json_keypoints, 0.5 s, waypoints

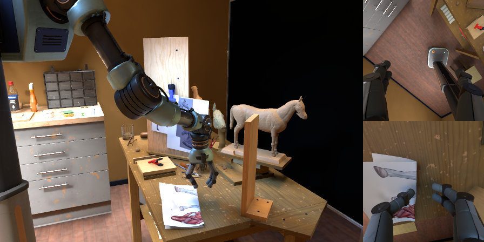R 341 -500 858, 3 -5 -100, 60 -80 6, 35, tips 0 -27 145, 12 25 146, -12 25 147. L 315 327 1377, 0 0 -100, 0 -100 0, 126, tips 0 75 145, 12 -74 147, -12 -74 147. Camera -561 -846 1353, 87 42 -25, 43 -90 -1
{"right": {"points": [336.7, -494.0, 977.3, 324.3, -477.8, 855.9, 357.2, -521.6, 859.1], "thumb": [0.0, -26.7, 145.5], "index": [11.5, 25.1, 146.4], "middle": [-11.5, 25.4, 146.5]}, "left": {"points": [314.8, 326.6, 1497.1, 314.6, 253.7, 1377.0, 314.6, 399.8, 1377.1], "thumb": [0.0, 75.2, 145.4], "index": [11.5, -74.1, 146.5], "middle": [-11.5, -74.1, 146.5]}}

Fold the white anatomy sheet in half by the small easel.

{"right": {"points": [349.5, -487.8, 977.9, 337.3, -471.7, 856.5, 370.1, -515.2, 859.7], "thumb": [0.0, -26.4, 145.4], "index": [11.5, 25.1, 146.3], "middle": [-11.5, 25.6, 146.3]}, "left": {"points": [314.3, 325.8, 1497.2, 314.0, 252.8, 1377.2, 313.9, 398.9, 1377.3]}}
